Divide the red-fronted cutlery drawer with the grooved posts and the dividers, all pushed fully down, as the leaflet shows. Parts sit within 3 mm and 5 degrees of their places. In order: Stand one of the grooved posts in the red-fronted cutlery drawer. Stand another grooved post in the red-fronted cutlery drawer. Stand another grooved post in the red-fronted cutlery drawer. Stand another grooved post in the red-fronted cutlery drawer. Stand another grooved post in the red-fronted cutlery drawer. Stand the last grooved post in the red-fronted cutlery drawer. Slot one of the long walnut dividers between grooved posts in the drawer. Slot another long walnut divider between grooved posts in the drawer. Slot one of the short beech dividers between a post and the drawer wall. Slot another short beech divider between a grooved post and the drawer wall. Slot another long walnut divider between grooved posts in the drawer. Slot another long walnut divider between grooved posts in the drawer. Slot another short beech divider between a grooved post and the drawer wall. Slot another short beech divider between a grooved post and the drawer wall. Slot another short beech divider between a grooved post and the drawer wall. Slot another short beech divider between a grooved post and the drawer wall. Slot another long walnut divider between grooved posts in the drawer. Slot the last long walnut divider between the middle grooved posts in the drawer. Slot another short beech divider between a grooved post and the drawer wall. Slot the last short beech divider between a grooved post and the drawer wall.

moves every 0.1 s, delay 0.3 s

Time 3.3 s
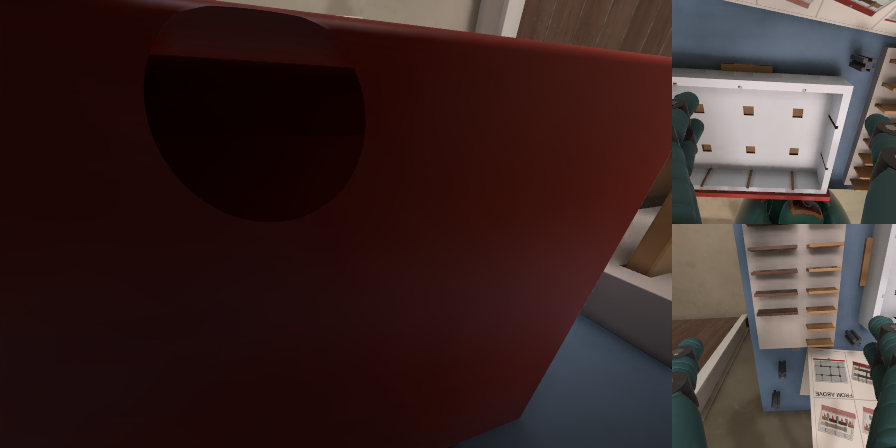C524 R547442310499600500404499473126t500425646i512574647m488574647e607419285 L461462317499600500597501526126t500575645i512426647m488426647e411416264 E485523

hold
R500497500 L500497500
R500491499e500491498 L500491499e498502504
R500483498501500500500e501483496 L500483499501500500500e497499506
R500477498e500478496 L500476499e499492504
R500473499e498478498 L500472499e503488503
R501473499501500500500e498478498 L501472499e504485501
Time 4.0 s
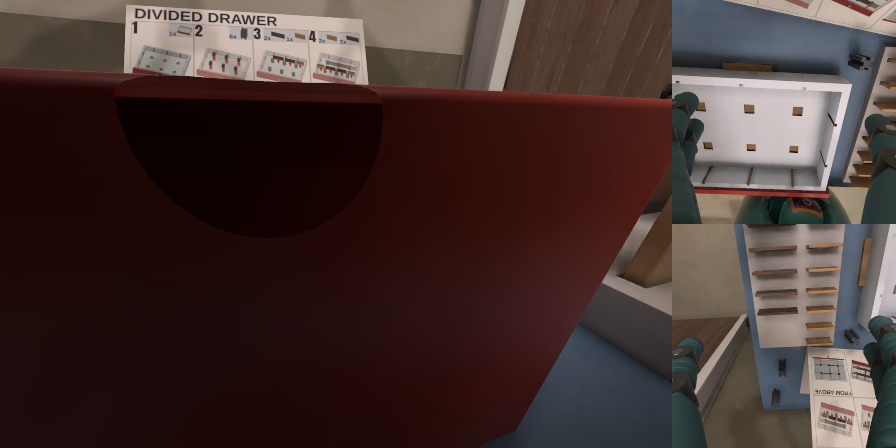C524 R547441309499600500404499473126t500425646i512574647m488574647e606420285 L461461317499600500597501526126t500575645i512426647m488426647e411419264 E485523

R500476499e500477496 L501475499501500501500e504482498
R500478499e500478496 L500478499e504481497
R500479499e500480497 L500479499e504482496
R500479499500500501500e500480497 L500479500e505481495
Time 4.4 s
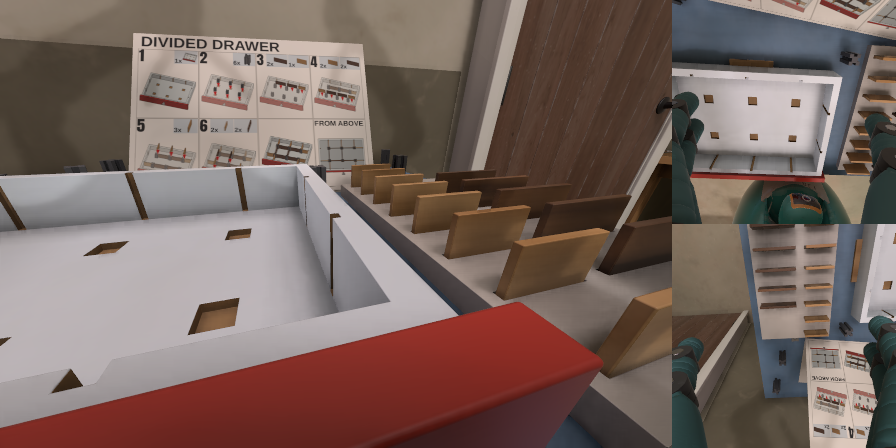C524 R547439307499600501404499473126t500425646i512574647m488574647e606420282 L462459315499600501597501526126t500575645i512426647m488426647e412424264 E485523

R500480500e500480496 L500480500e506481494
R500481500e499479495 L500481500e507482494
R500483501e498481495 L500483501e509484493
R499489503499500499500e498482495 L499490502499500499500e509487493
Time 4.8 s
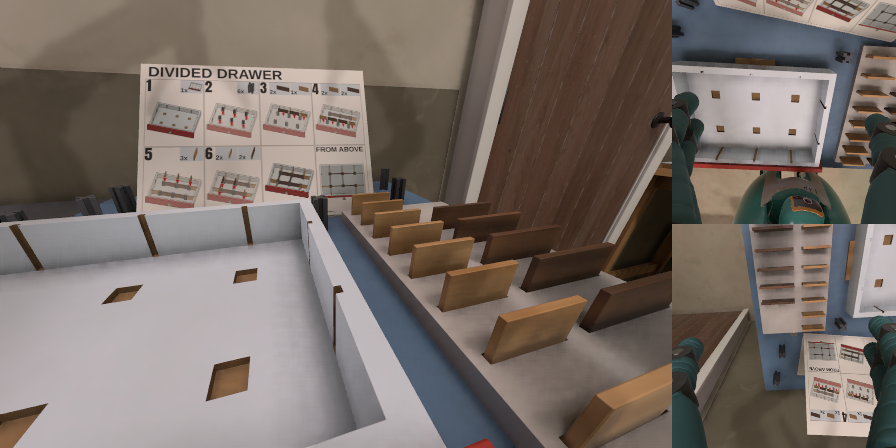C524 R548441305498600502404499474126t500425646i512574647m488574647e606422279 L462461313498600502597501526126t500575645i512426647m488426647e414427261 E485523

R499497505498500499500e497487496 L499499503498500499500e508495496
R499503504 L499505503e504503500
R499504503 L499506502
hold
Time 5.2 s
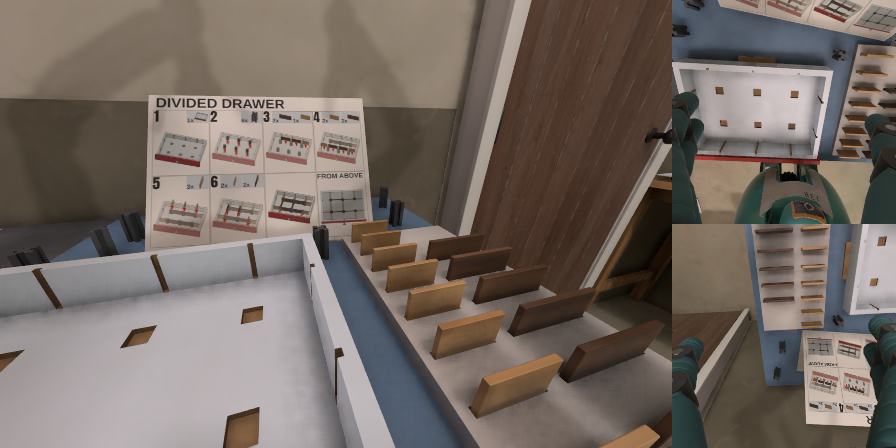C524 R548447305499600501404499473126t500425646i512574647m488574647e606426276 L462467313499600501597501526126t500575645i512426647m488426647e418432257 E485523

hold
hold
B500501503
B500504514
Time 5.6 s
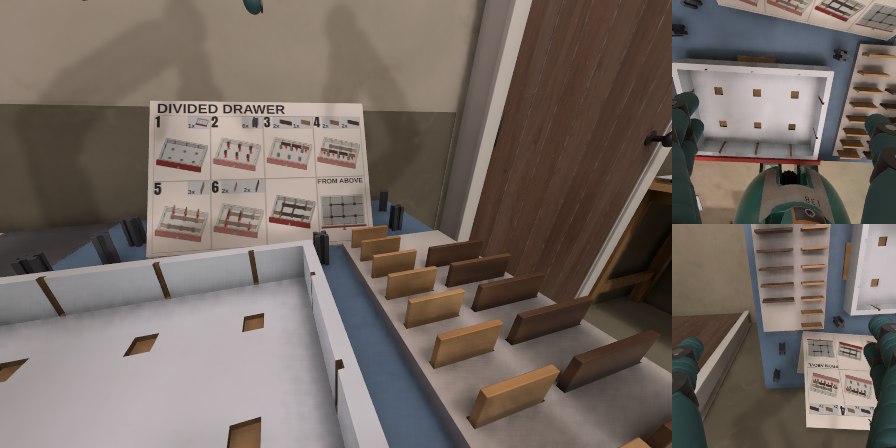C524 R548450306499600499404499474126t500425646i512574647m488574647e605426275 L462470313499600500597501526126t500575645i512426647m488426647e419435257 E485523

B501508531
R498499499 L498499500 B502512547
B502515558
B502517564
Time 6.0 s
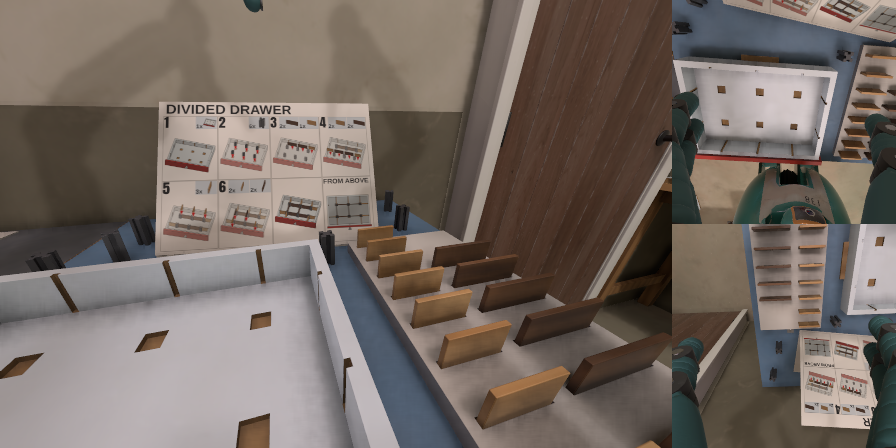C524 R548450306499600500404499474126t500425646i512574647m488574647e606426274 L462470313499600500597501526126t500575645i512426647m488426647e420435258 E485523

B501517566
B501517563
B501515555
B501511543
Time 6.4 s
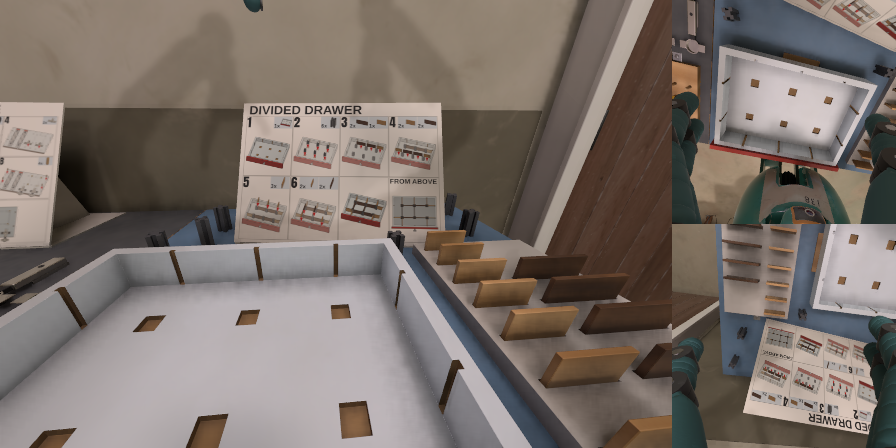C524 R548450306499600500404499474126t500425646i512574647m488574647e605426275 L462470313499600500597501526126t500575645i512426647m488426647e419434257 E485523

B501507528
B501503512
hold
hold
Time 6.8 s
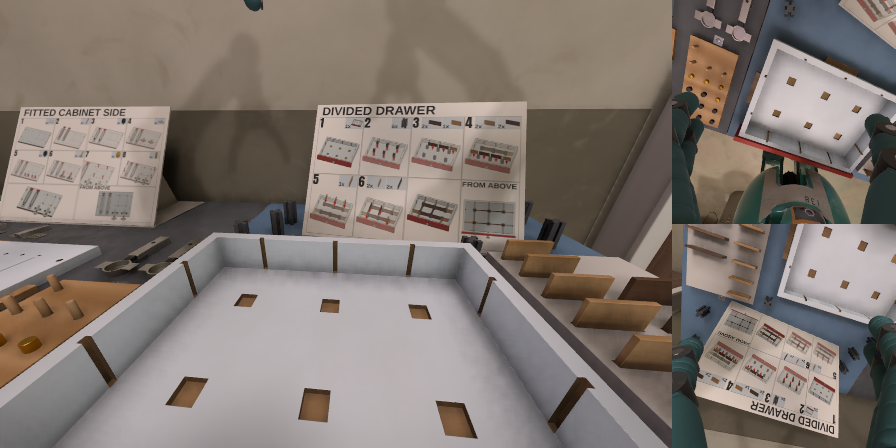C524 R548450306500600500404500474126t500425646i512574647m488574647e607426274 L462470313500600500597500526126t500575645i512426647m488426647e421434258 E485523

hold
hold
hold
R502509503500507500500t500508500i500492500m500492500e504500496 L500500500
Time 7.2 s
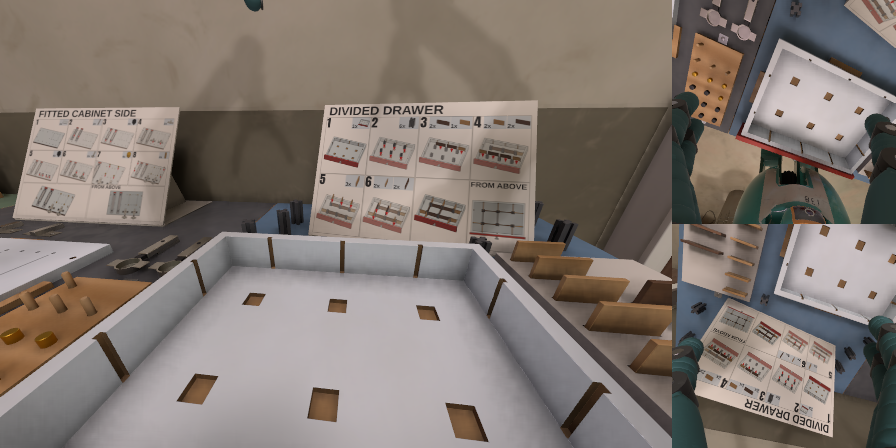C524 R548450306499600500404499474126t500425646i512574647m488574647e605426275 L462470313499600500597501526126t500575645i512426647m488426647e419434257 E485523

R505518506500515500500t500512500i500488500m500488500e507500494
R506523508500518500500t500511500i500489500m500489500e509503495
R506525509500518500500t500509499i500490499m500490499
R506526509501517500500t500507500i500489500m500489500
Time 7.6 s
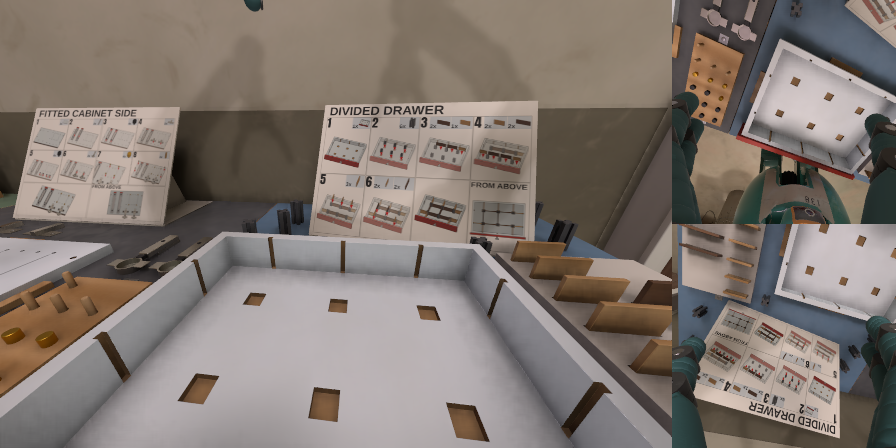C524 R548453307499600500402499481122t500430646i512569647m488569647e606426274 L462470313499600500597501526126t500575645i512426647m488426647e420434257 E485523

R507529510500517500500t500506500i500489500m500489500
R507528509500518500500t500506500i500488500m500488500
R506527508500518500500t500507500i500489500m500489500
R505527508500517500500t500507500i500489500m500489500
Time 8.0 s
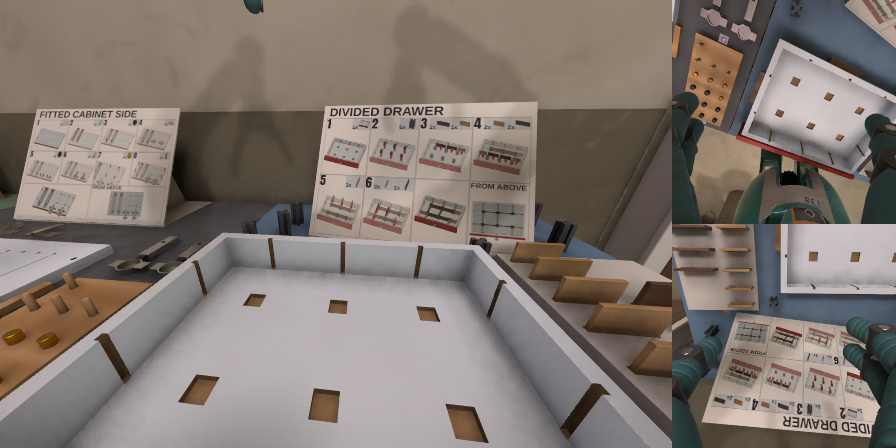C524 R551464311500600500400500508096t500442646i512555647m488555647e610429273 L462470313499600500597501526126t500575645i512426647m488426647e420435257 E485523

R505528508501517500500t500508500i500488500m500488500
R505528507501517500500t500509500i500488500m500488500
R505528507500517500500t500509500i500488500m500488500
R505528507500518501500t500509500i500489500m500489500
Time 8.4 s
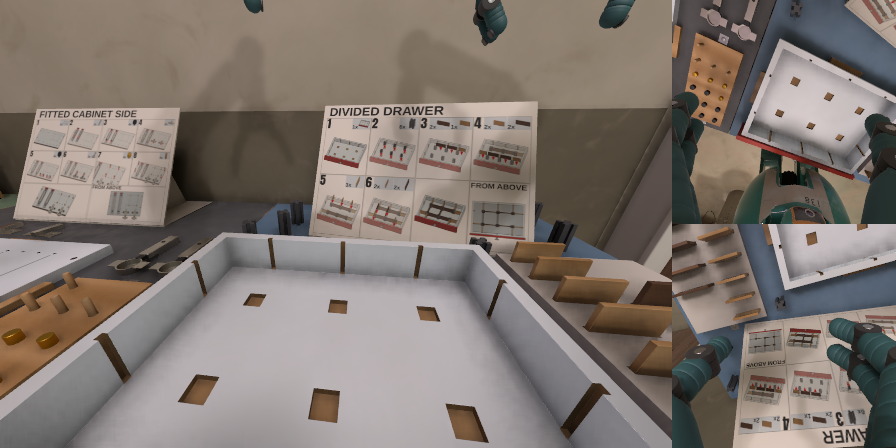C524 R553475314500600500405500531077t500448646i512543647m488543647e613433273 L462470313499600500597501526126t500575645i512426647m488426647e420435257 E485523

R505528507500518501500t500510500i500494500m500494500
R504528506500517500500t500512500i500496500m500496500
R504528505501517500500t500512500
R503529505500517500500t500505499i500494499m500494499
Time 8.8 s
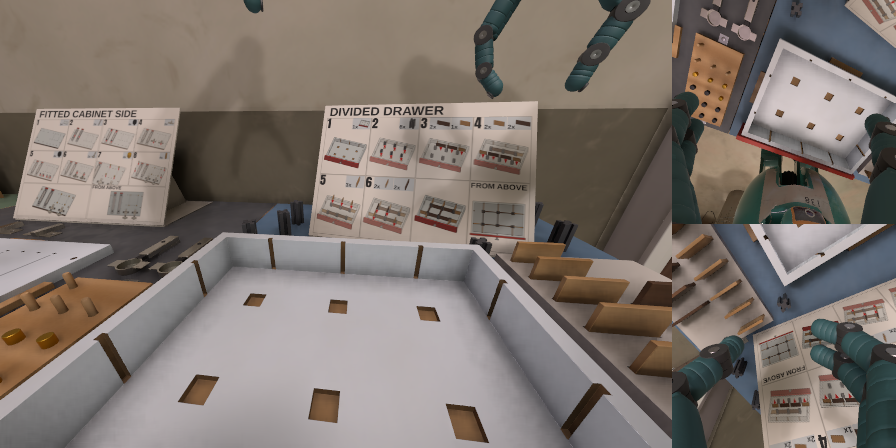C524 R556489317499600500419500558050t500460646i512528647m488528647e615437274 L462470313499600500597501526126t500575645i512426647m488426647e420435257 E485523

R503529505500517500500t500503500i500499500m500499500
R503529505500517500500t500502500
R503529504500517500500e500506503
R503529503500518500500t500502500e499504503
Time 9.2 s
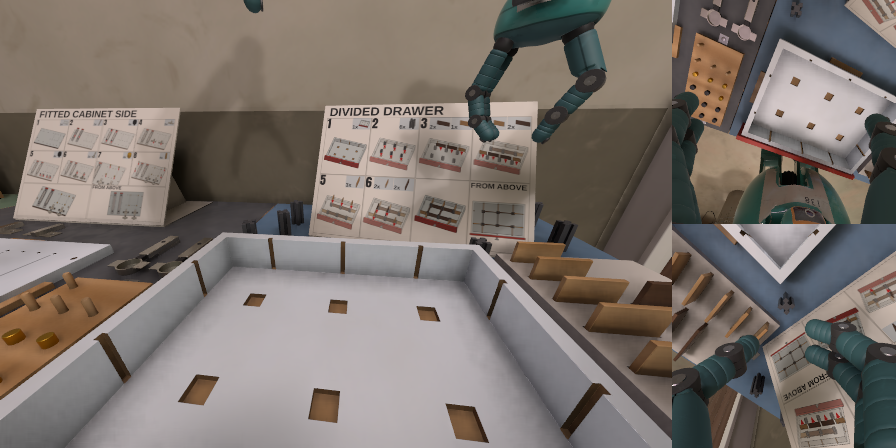C524 R557502320500600500437500578035t500471646i512524647m488524647e616441275 L462470313499600500597501526126t500575645i512426647m488426647e420435257 E485523

R502528502501518500500
R502528502501517500500
R502530502500517500500
R501529502500517500500
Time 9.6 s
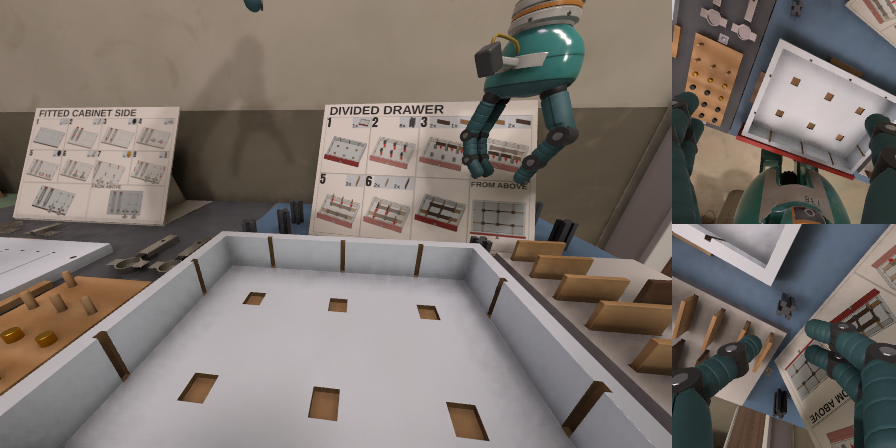C524 R559514322500600499460500592034t500473646i512524647m488524647e615443276 L462470313499600500597501526126t500575645i512426647m488426647e419434257 E485523

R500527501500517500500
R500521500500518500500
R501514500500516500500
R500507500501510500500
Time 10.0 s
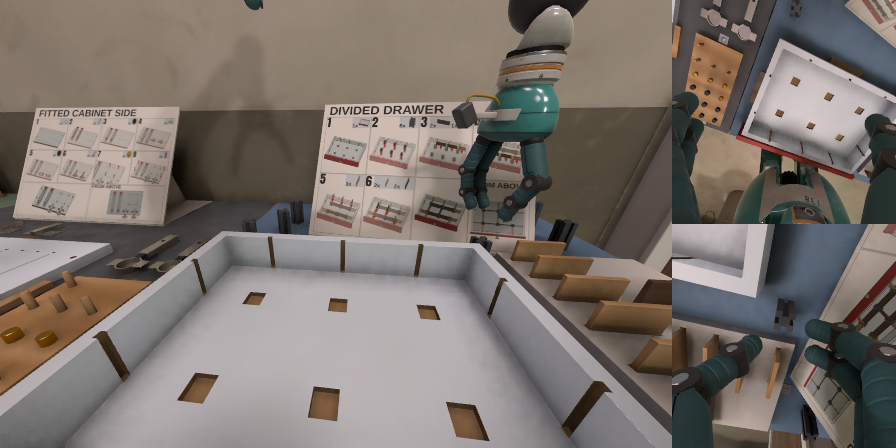C524 R559527322500600500485500599033t500474646i512524647m488524647e615447279 L462469313499600500597501526126t500575645i512426647m488426647e419434257 E485523

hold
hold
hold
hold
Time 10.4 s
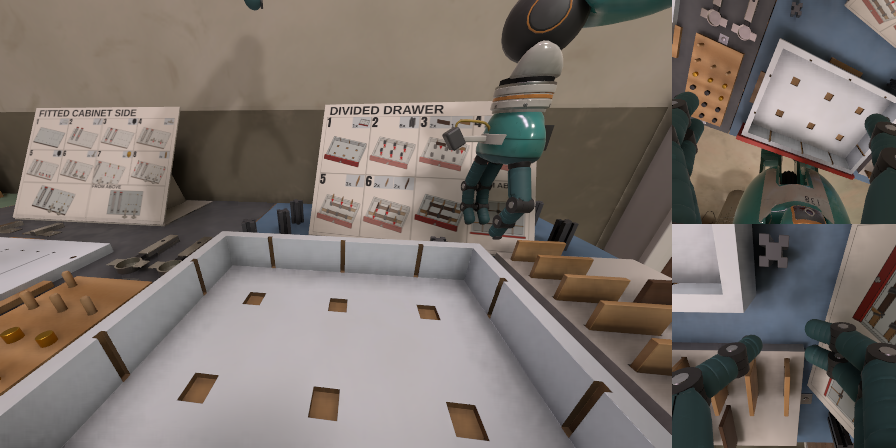C524 R559532323500600500504500600033t500474646i512524647m488524647e614450280 L462469313499600500597501526126t500575645i512426647m488426647e419434257 E485523

R497495500500492502500
R493490500499485503500
R491488500499483503500
R490489500500483503500e497496501
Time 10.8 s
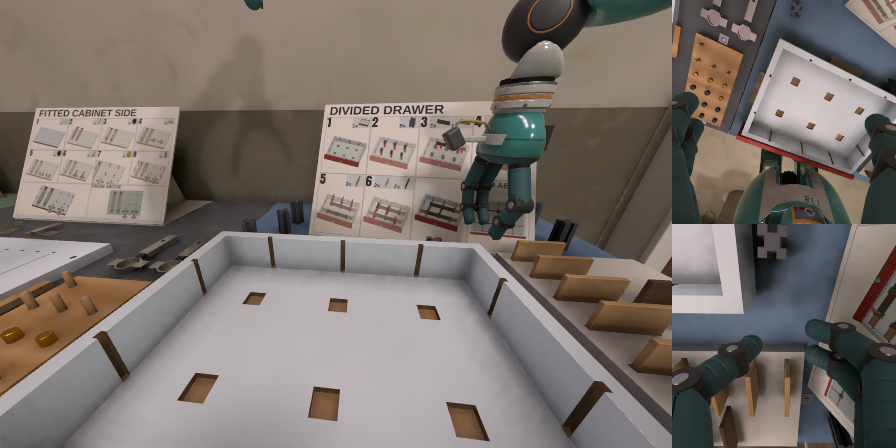C524 R559532322500600500503500600033t500474646i512524647m488524647e614450280 L462470313499600500597501526126t500575645i512426647m488426647e419434257 E485523

R490489500500483503500e497496501
R490489500499483503500e496496502
R491490501498483503500
R491490501498483503500
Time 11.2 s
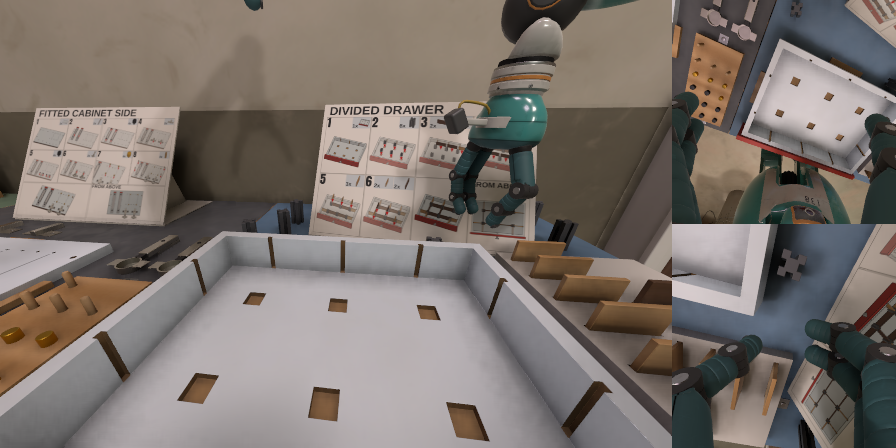C524 R555527322495600499477500597033t500474646i512524647m488524647e614449280 L462470313499600500597501526126t500575645i512426647m488426647e419434257 E485523

R490490500499483503500
R489491500499483503500
R488492500498483502500
R487494500498483502500
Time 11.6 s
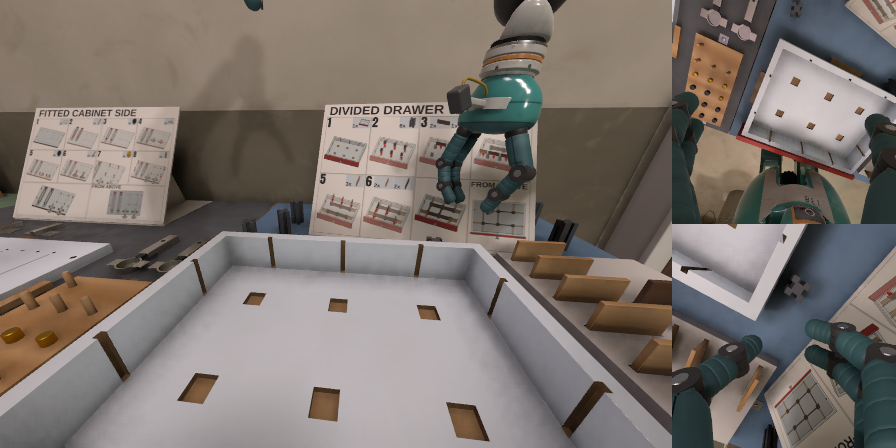C524 R551523323492600495456500590033t500474646i512524647m488524647e612447281 L462470313499600500597501526126t500575645i512426647m488426647e419434257 E485523

R486498500498483502500
R487503500497483502500
R489507501497483502500
R492511501498483502500
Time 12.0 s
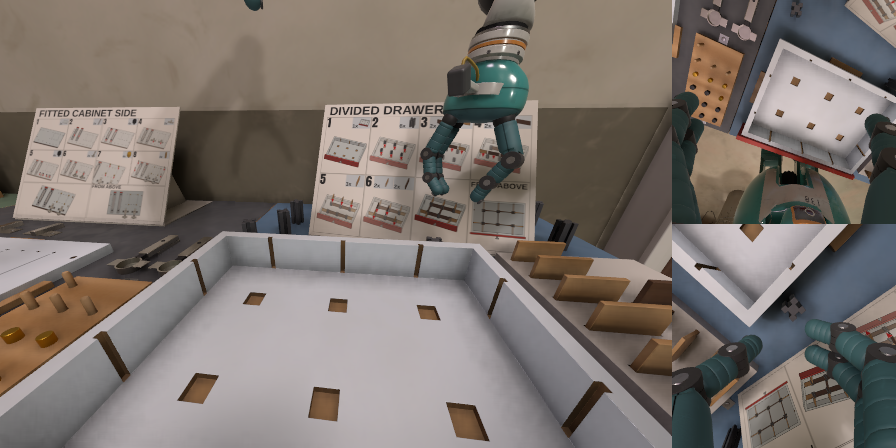C524 R546519322490599491434500575033t500474646i512524647m488524647e609448283 L462470313499600500597501526126t500575645i512426647m488426647e419434257 E485523

R495514500498483502500e491506507
R496514500497483502500
R497514500497483501500
R498515500497483501500
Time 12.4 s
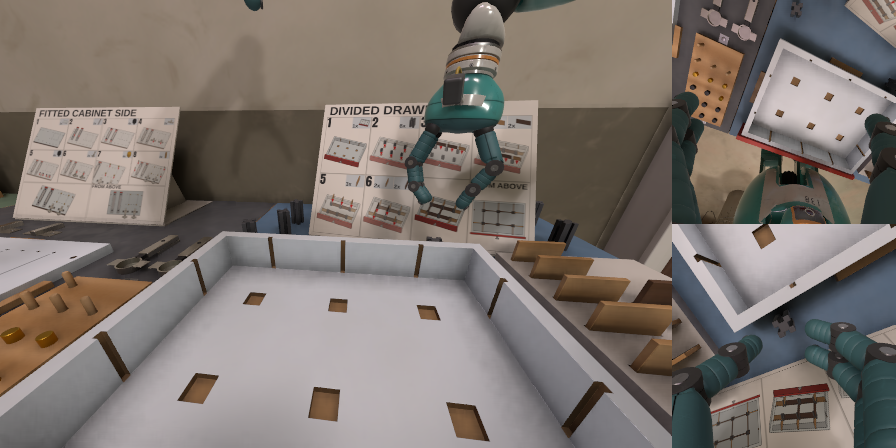C524 R541523322490598484415500552033t500474646i512524647m488524647e604451288 L462470313499600500597501526126t500575645i512426647m488426647e419434257 E485523

R499513501497483501500
R499511501497484501500
R500507500498490500500
hold
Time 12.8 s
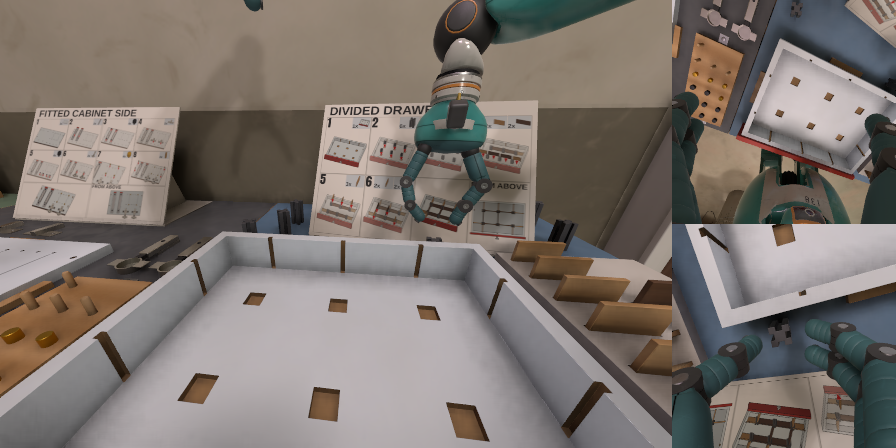C524 R540529322493597478405500531033t500474646i512524647m488524647e600455291 L462470313499600500597501526126t500575645i512426647m488426647e419434257 E485523

hold
hold
hold
R503505500501499500500
R505511500
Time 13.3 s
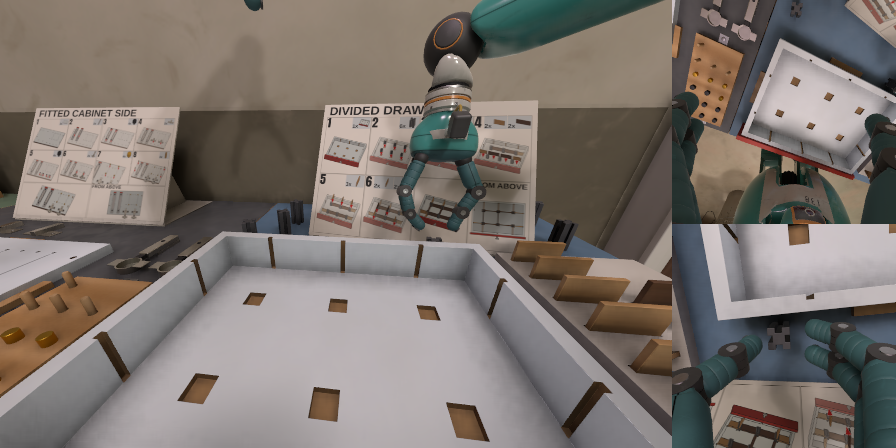C524 R540532323496596474401500516033t500474646i512524647m488524647e597457293 L462470313499600500597501526126t500575645i512426647m488426647e419434257 E485523

R504516500500499500500
R501518501
R500519500e497506502
R500518500t500505500i500495500m500495500e497505502
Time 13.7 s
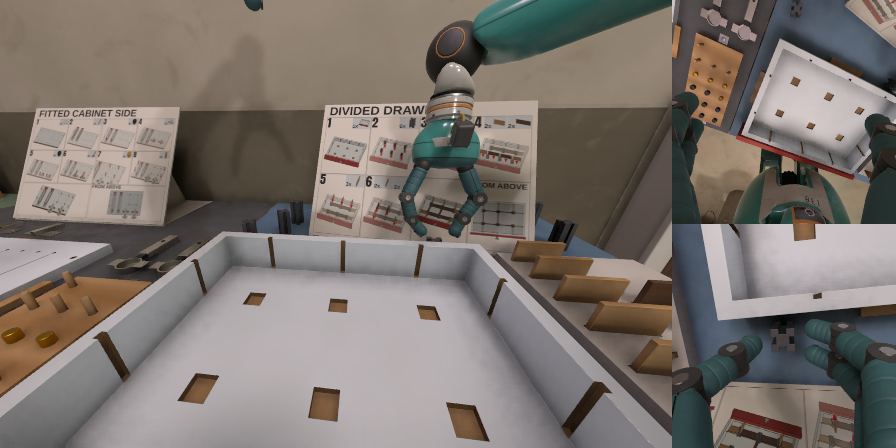C524 R541534322496597475401500515033t500474646i512524647m488524647e598458292 L462470313499600500597501526126t500575645i512426647m488426647e419434257 E485523

R500512500
R500508500t500506500i500494500m500494500
Rt500506500i500494500m500494500
R500501500t500505500i500494500m500494500
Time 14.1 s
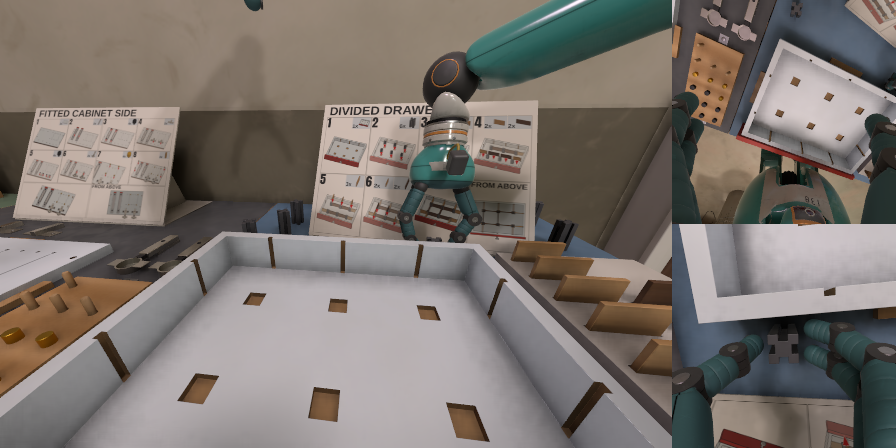C524 R541543323497597474401501515029t500476646i512523647m488523647e597461293 L462470313499600500597501526126t500575645i512426647m488426647e419434257 E485523

Rt500506500i500494500m500494500
Rt500505498i500496498m500496498
Rt500514494i500490496m500490496
Rt500522489i500484493m500484493
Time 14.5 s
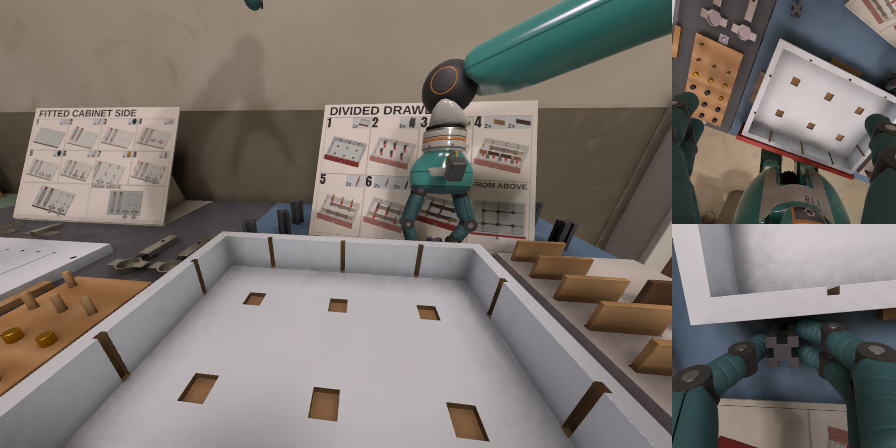C524 R541544323497597474401500515019t500481646i512517647m488517647e597463293 L462470313499600500597501526126t500575645i512426647m488426647e419434257 E485523

R500499500t500523488i500482492m500483492
R500490500t500523489i500481492m500482492
R500478500
R500466500
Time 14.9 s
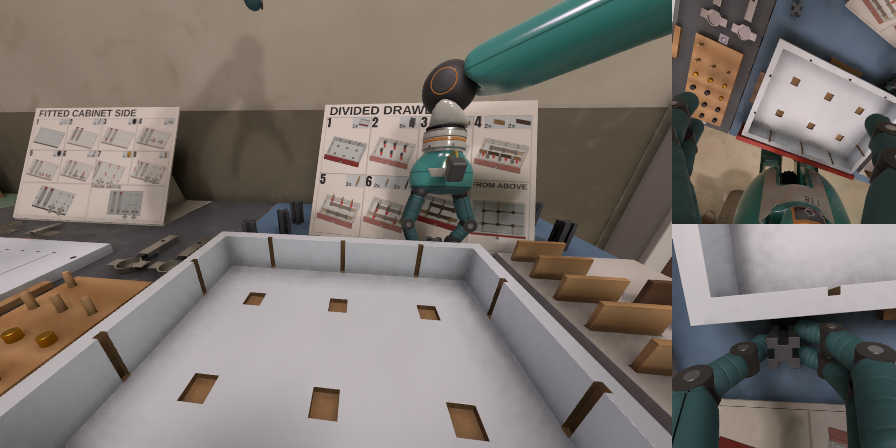C524 R541544323497597474401500515015t500483645i512516647m488516647e597463293 L462470313499600500597501526126t500575645i512426647m488426647e419434257 E485523

R499457498500499500500
R498455496e503478494
R498460493e503479494
R497474488
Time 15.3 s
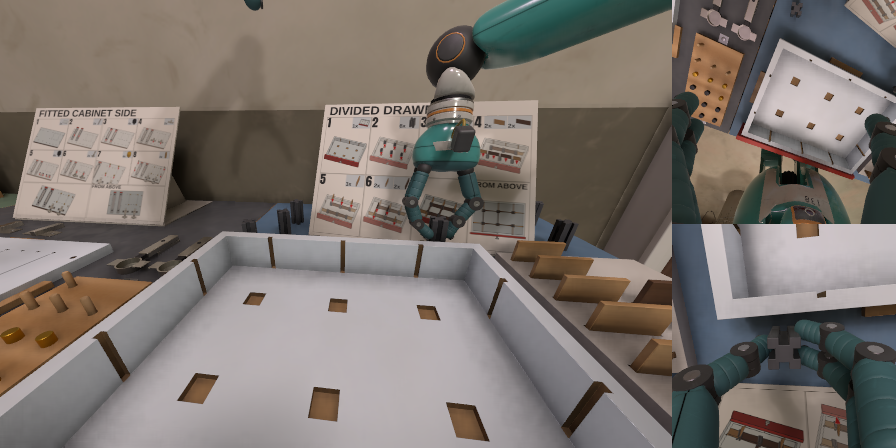C524 R541533322496597475401500515015t500484645i512516647m488516646e598459292 L462470313499600500597501526126t500575645i512426647m488426647e419434257 E485523

R494491482499499500500
R488503473
R483514466500499499500
R481522463
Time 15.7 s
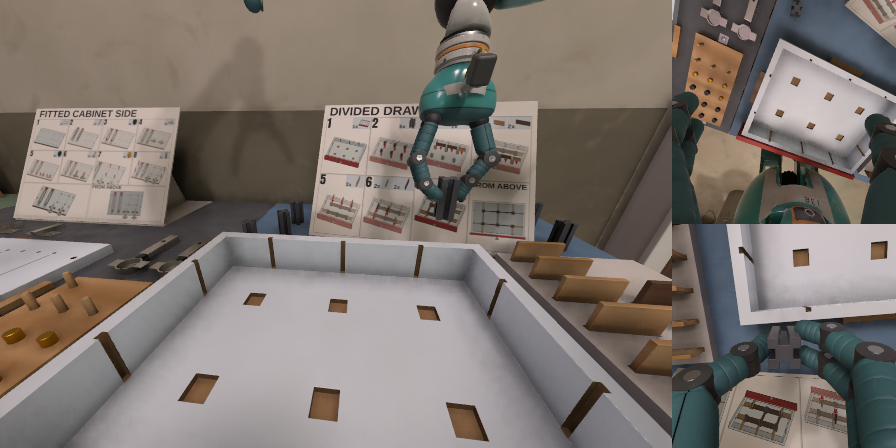C524 R540519319497597475401500514015t500484645i512516647m488516646e600451290 L462470313499600500597501526126t500575645i512426647m488426647e420435257 E485523

R480526465
R484527473499499501500e492508506
R490526483
R495521491500499500500
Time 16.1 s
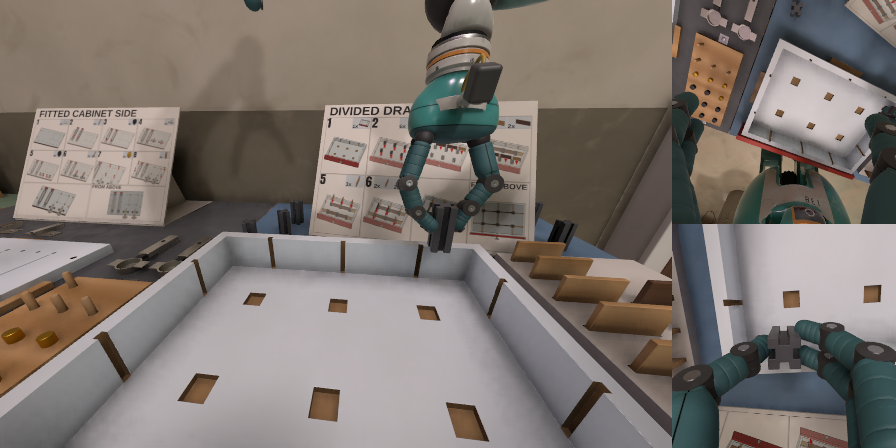C524 R533524305498597475401501512015t500484645i512516647m488516646e600452290 L462470313499600500597501526126t500575645i512426647m488426647e420434257 E485523

R498515496
R499508499
hold
hold
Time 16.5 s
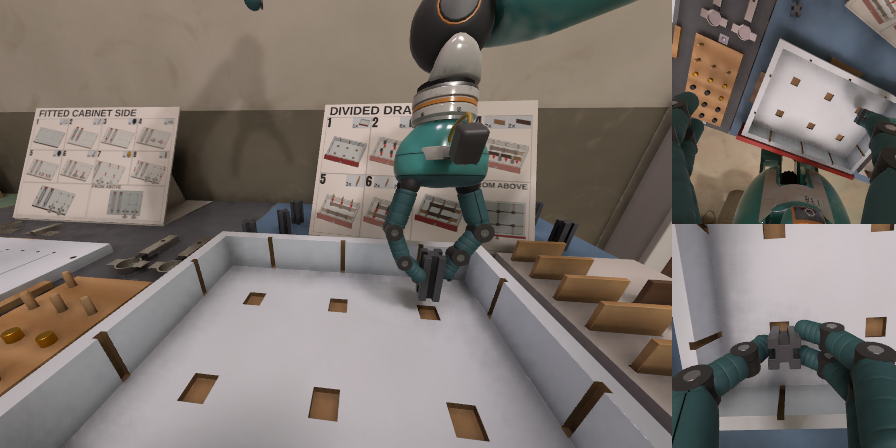C524 R528536297498597474401501511015t500484645i512516647m488516646e597456293 L462470313499600500597501526126t500575645i512426647m488426647e419434257 E485523

hold
R501500500
R502502500500499501500
R502504500
R502504500500499501500
R502504500500499502500
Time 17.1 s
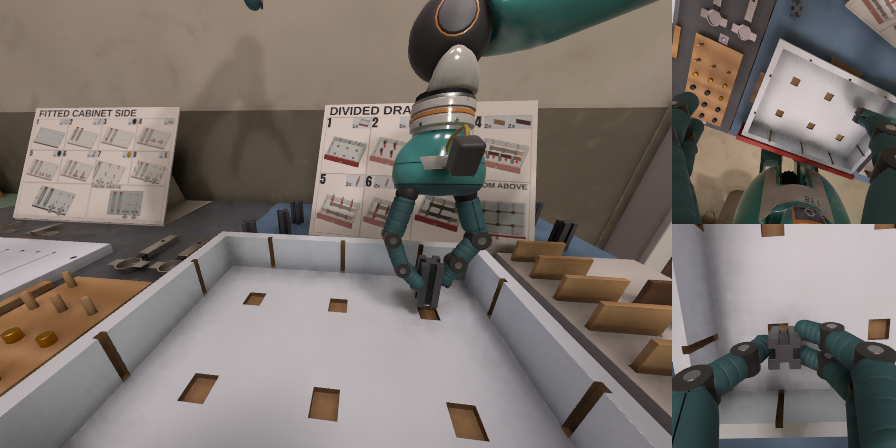C524 R528537297498597474401501511015t500484645i512516647m488516646e597457293 L462470313499600500597501526126t500575645i512426647m488426647e419434257 E485523

R502504500500499502500
R502504500500499501500
R502503500500499501500
R502503500
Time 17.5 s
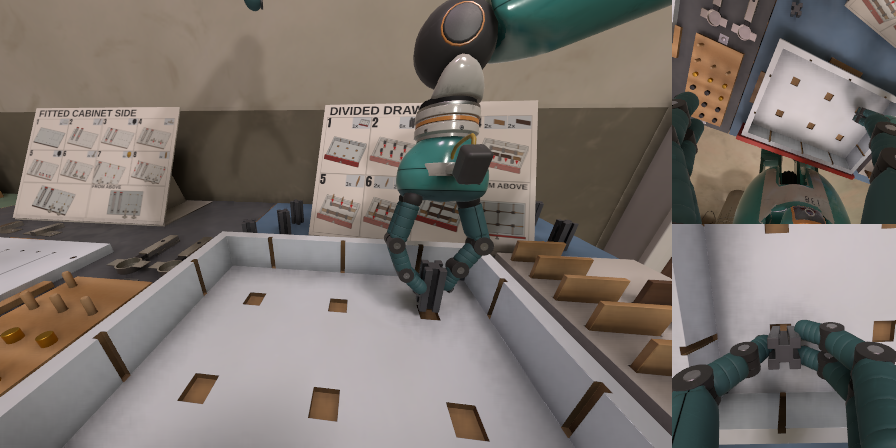C524 R529539297497597474400499509015t500484645i512516647m488516646e598458292 L462470313499600500597501526126t500575645i512426647m488426647e419434257 E485523

R501503500
R500503500
R500503500
R500503500
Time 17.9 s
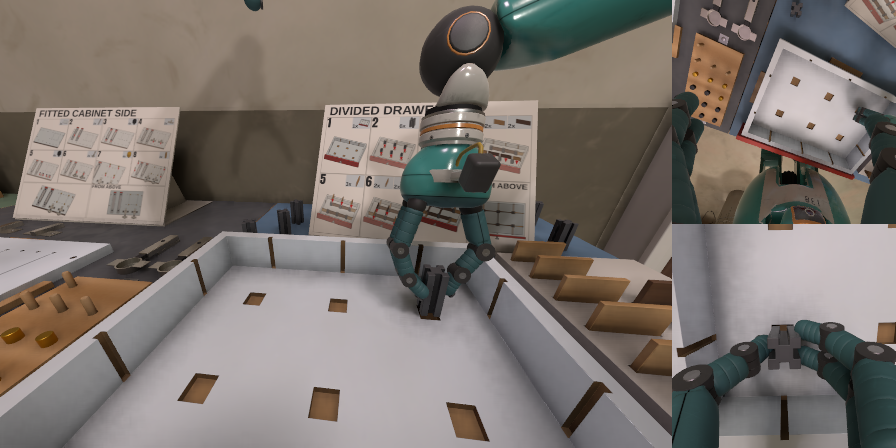C524 R530540297495597474400497508015t500484645i512516647m488516646e599459292 L462470313499600500597501526126t500575645i512426647m488426647e419434257 E485523

R500503500
R500503500
R500503500
R500503500
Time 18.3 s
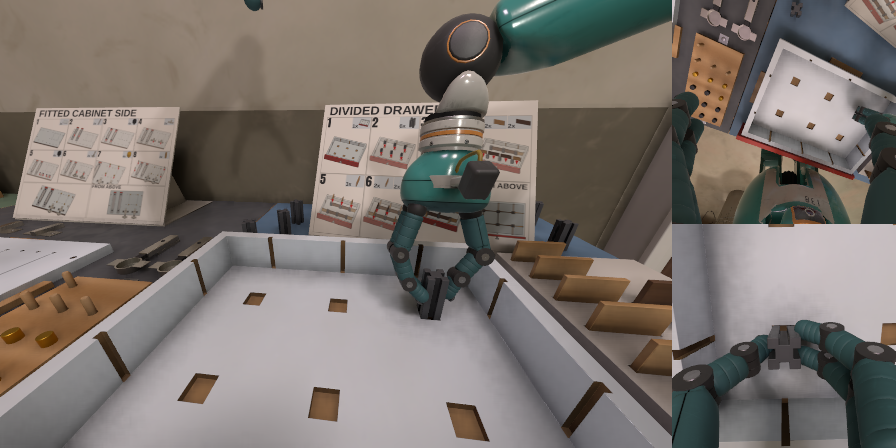C524 R530542297496597474400498508015t500484645i512516647m488516646e599459292 L462470313499600500597501526126t500575645i512426647m488426647e419434257 E485523

hold
R500501500t500522490i500480491
hold
hold
